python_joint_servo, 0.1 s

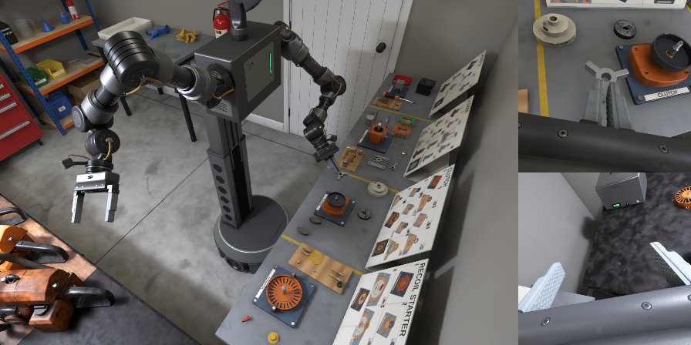R joints -16 136 -117 118 71 -26 -20, 105 -813 468, 42 -75 -51, -91 -33 -26, 110. L joints 44 24 -106 106 37 -61 -128, 496 38 85, 74 -31 -59, -39 -92 -1, 7. Torso joints 922. Base. Camera 770 -975 1100, -41 58 -71, 85 52 -6
right.servo_j([-0.285, 2.367, -2.042, 2.056, 1.245, -0.457, -0.345])
right.gripper.move(0.110)
left.servo_j([0.771, 0.426, -1.844, 1.848, 0.651, -1.057, -2.238])
left.gripper.move(0.007)
torso.move(0.922)
base.move(0.000, 0.000, 0.000)

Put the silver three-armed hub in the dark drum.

right.servo_j([-0.286, 2.366, -2.041, 2.055, 1.244, -0.458, -0.344])
left.servo_j([0.838, 0.438, -1.727, 1.849, 0.217, -0.951, -2.028])
left.gripper.move(0.000)
